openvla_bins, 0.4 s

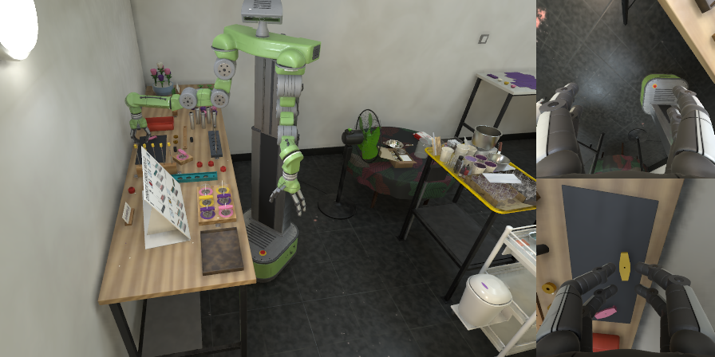R -746 -225 2031, -3 81 58, -93 19 -31, 26, tips 18 -21 147, 18 21 147, -18 21 147, -18 -21 147. L 85 115 1518, -3 81 58, -81 -36 46, 126, tips 18 74 147, 18 -74 147, -18 -74 147, -18 74 147. Base. Camera 1122, 4 -81 -58

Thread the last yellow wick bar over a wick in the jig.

125 144 146 128 130 129 52 128 128 128 128 128 128 128 128 128 128 128 128 128 128 128 128 128 128 255 128 128 128 128 128 128 128 128 128 128 128 128 128 128 128
